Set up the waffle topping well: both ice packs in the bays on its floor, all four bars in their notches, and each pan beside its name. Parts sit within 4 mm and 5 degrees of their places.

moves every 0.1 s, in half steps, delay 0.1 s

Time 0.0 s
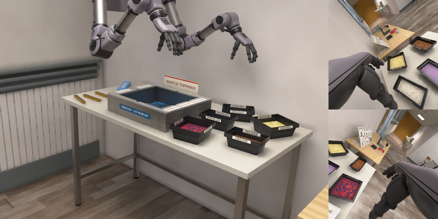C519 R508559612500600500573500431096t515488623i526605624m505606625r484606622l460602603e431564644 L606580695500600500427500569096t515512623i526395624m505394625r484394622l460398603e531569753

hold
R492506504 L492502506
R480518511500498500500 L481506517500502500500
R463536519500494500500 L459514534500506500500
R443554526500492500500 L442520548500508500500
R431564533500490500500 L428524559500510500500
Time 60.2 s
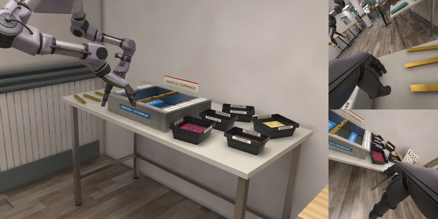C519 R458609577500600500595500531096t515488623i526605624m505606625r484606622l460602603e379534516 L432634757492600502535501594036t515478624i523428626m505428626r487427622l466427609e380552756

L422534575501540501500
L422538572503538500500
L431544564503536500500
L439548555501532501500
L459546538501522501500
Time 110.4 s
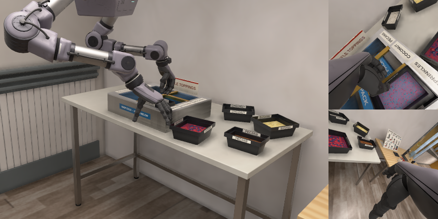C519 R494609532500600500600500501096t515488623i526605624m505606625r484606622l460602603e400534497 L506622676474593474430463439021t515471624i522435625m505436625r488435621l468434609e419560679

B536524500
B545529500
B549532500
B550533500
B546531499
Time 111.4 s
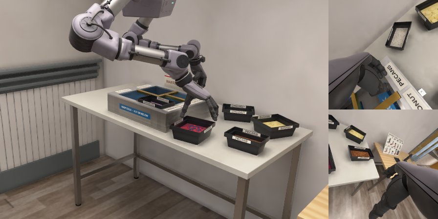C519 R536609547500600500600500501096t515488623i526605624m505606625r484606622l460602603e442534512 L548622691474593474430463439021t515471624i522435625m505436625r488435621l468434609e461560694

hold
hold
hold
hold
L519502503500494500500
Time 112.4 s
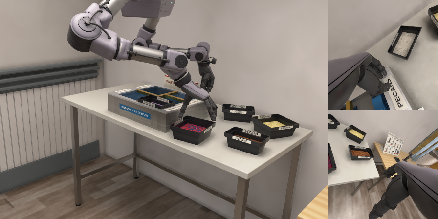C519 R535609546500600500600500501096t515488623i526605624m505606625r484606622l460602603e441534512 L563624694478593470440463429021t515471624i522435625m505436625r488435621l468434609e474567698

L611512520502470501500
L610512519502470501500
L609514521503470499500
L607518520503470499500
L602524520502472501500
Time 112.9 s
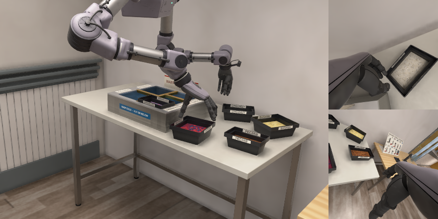C519 R535609546500600500600500501096t515488623i526605624m505606625r484606622l460602603e441534512 L593628699486593467463464415021t515471624i522435625m505436625r488435621l468434609e505574700

L591530516502474501500
L566532512503482499500
L537530506503490499500
L512520502
hold
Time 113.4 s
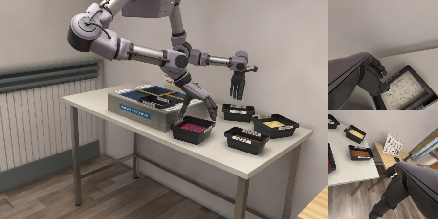C519 R535609546500600500600500501096t515488623i526605624m505606625r484606622l460602603e441534512 L611635703491593465478464409021t515471624i522435625m505436625r488435621l468434609e527572696

L500500500501500498500
hold
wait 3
L498500499
hold
hold
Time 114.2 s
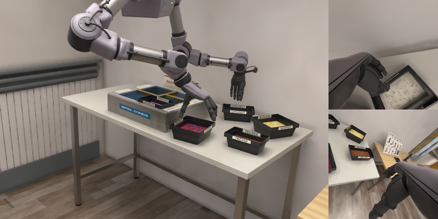C519 R535609546500600500600500501096t515488623i526605624m505606625r484606622l460602603e441534512 L611635703492594466478465409021t515471624i522435625m505436625r488435621l468434609e527573696

hold
L500510500
L500524500t500498500i500501500m500501500r500501500l500501500
L501534498t500495500i500504500m500504500r500505500l501505500
L503538499i500504500
L502534501t500496500i500505500m500504500r500505500l501505500
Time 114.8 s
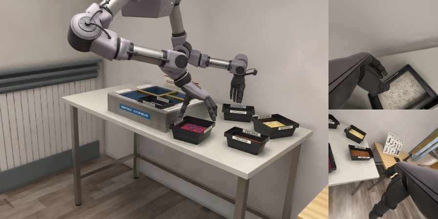C519 R535609546500600500600500501096t515488623i526605624m505606625r484606622l460602603e441534512 L611640703491594466478465409017t515469624i522437625m505437625r488436622l468436609e528573695

L500528500t500496500i500505500m500504500r500505500l501505500
L498514499t500496500i500505500m500504500r500505500l501505500
Lt500496500i500505500m500504500r500505500l501505500
Lt500496500i500505500m500504500r500505500l501505500
L500500500t500496500i500500499m500505500r500505500
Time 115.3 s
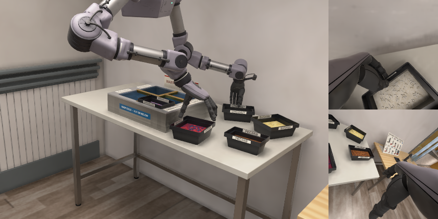C519 R535609546500600500600500501096t515488623i526605624m505606625r484606622l460602603e441534512 L611645702492594466478465409004t515463624i521444626m505444625r488444622l470444609e529572693

Lt500501500i500499499m500502500
Lt501488495i499508497m500502498r500503499l501503500
Lt503475489i499515495m500505497r500503498
Lt505467483i498518493m500508496r500505498
L500496500r500504498
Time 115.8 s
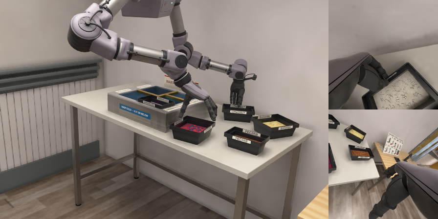C519 R535609546500600500600500501096t515488623i526605624m505606625r484606622l460602603e441534512 L611645702492594466478465409000t515461624i521446625m505446625r489448622l471449609e529572693

L500482500
L500462500
L495436502i499518492
L484414501497504501500
L464406499497508501500
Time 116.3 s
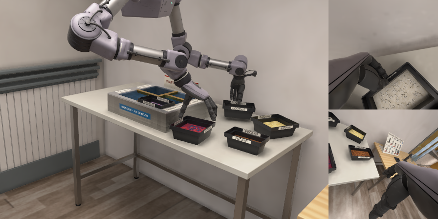C519 R535609546500600500600500501096t515488623i526605624m505606625r484606622l460602603e441534512 L610638702492594466478466409000t515460624i521446625m505446625r489449621l471450609e526573695

L445414498497512501500
L424424494497516501500
L411440494497518501500
L402454493499520502500
L398466492499522502500
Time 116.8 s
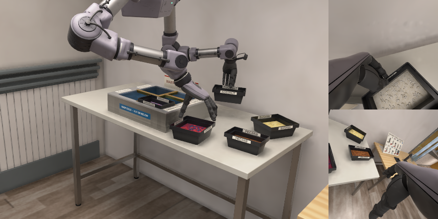C519 R535609546500600500600500501096t515488623i526605624m505606625r484606622l460602603e441534512 L594617701489594467467465412000t515460624i521447625m505447625r489449621l471450609e510573703

L392476491497522501500
L391484492497522501500
L393490493497522501500
L392492491497524501500
L394496491497522501500
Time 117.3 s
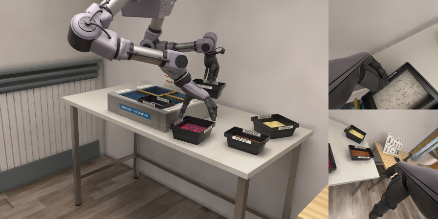C519 R535609546500600500600500501096t515488623i526605624m505606625r484606622l460602603e441534512 L566611699483594470451466420000t515460624i521447625m505447625r489449621l471450609e481567707

L394496492497522501500
L395498492497522501500
L395502492497522501500
L400508493499520502500t505469484i498519491r500502499
L409514493499518502500
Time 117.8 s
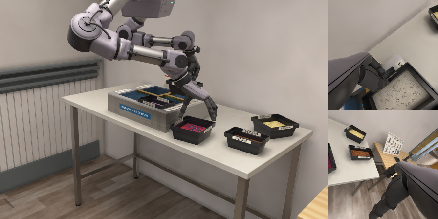C519 R535609546500600500600500501096t515488623i526605624m505606625r484606622l460602603e441534512 L538611697477594473435465432000t515460624i521447625m505447625r489449621l471450609e451551702

L438522492498512499500
L468524497498506499500
L489516499
L497504501499500502500
hold
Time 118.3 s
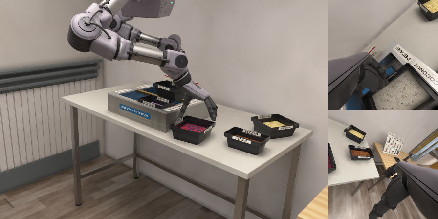C519 R535609546500600500600500501096t515488623i526605624m505606625r484606622l460602603e441534512 L524616696475594476429465439000t515460624i521447625m505447625r489449621l471450609e439539695

hold
hold
L500510500497496501500
L497522501496492503500
L497532501496492503500
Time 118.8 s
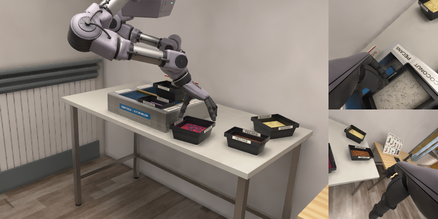C519 R535609546500600500600500501096t515488623i526605624m505606625r484606622l460602603e441534512 L524617696475593475430465438000t515460624i521447625m505447625r489449621l471450609e440540695

L500536500
L500538500
L500538500
L500532500
L500524500
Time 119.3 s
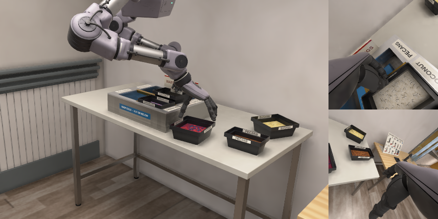C519 R535609546500600500600500501096t515488623i526605624m505606625r484606622l460602603e441534512 L523627696475593473432463436000t515460624i521447625m505447625r489449621l471450609e442543696

L502516501
L502512501
hold
hold
hold
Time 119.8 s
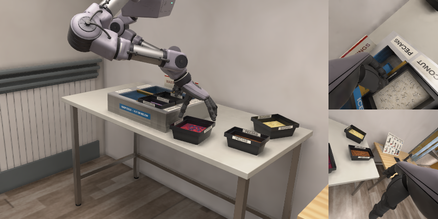C519 R535609546500600500600500501096t515488623i526605624m505606625r484606622l460602603e441534512 L524631696475593473432463436000t515460624i521447625m505447625r489449621l471450609e444544696

Lt502484494i499510496m500503498r500501500
L500496500t500501500i500501500m500501500r500501500
Li500499500m500499500r500499500l500499500
hold
L498498499t500499500i500499500m500499500r500498500l500498500
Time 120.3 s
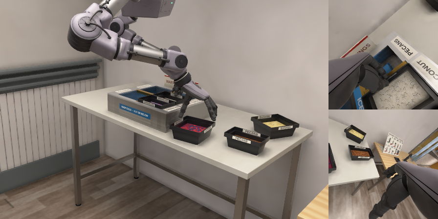C519 R535609546500600500600500501096t515488623i526605624m505606625r484606622l460602603e441534512 L524631696475593473432463436002t515463624i521446626m505446625r489448621l471450609e443544696

Lt500500499i500499500m500498500r500498500l500498500
Lt500504499i500495499m500495500r500495500l499496500
Lt500505500i501494499m500495500r499493500l498493500
Lt500503500i500496499l498491500
L500496500i500499500l499494500
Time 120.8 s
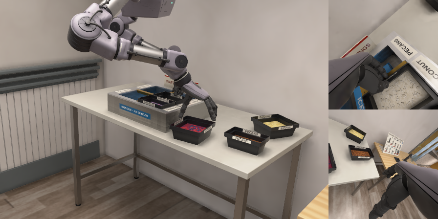C519 R535609546500600500600500501096t515488623i526605624m505606625r484606622l460602603e441534512 L523631696475593472432463437010t515466624i522441625m505441625r488443621l470445609e443544696

L500482500l499496500
L504464500500498500500t500500501
L531456493499490502500
L561456483498482504500t500503500i500497500m500497500r500497500l499497500
L589472472495474504500t500504500i500496500m500496500r500495500l499496500
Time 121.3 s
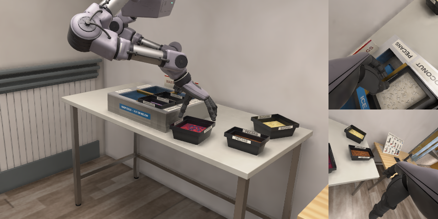C519 R534609546500600500600500501096t515488623i526605624m505606625r484606622l460602603e441534512 L525625695475593472434462435012t515467625i522440625m505439625r488440621l469438609e443544696

L603488468495470506500t500504500
L609500469495468506500m500498500
L612504468495468504500
L607508468494468503500
L605508467493468505500
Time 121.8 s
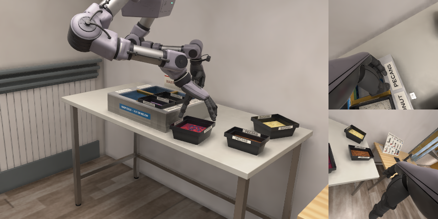C519 R535609546500600500600500501096t515488623i526605624m505606625r484606622l460602603e441534512 L552621687481590461456457422021t515471624i522436625m505435625r488435621l468434609e468565690

L606508470494468503500
L609510469494470503500
L604512469494470503500
L604512469493468501500
L608512466493466501500
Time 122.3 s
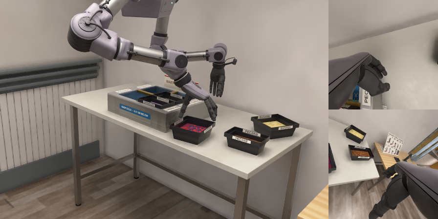C519 R535609546500600500600500501096t515488623i526605624m505606625r484606622l460602603e441534512 L580624679490587451481450415021t515471624i522436625m505435625r488435621l468434609e498575684

L608514466493468501500
L605514467493468501500
L603516468493468501500
L603516468492468498500
L604520469492468498500
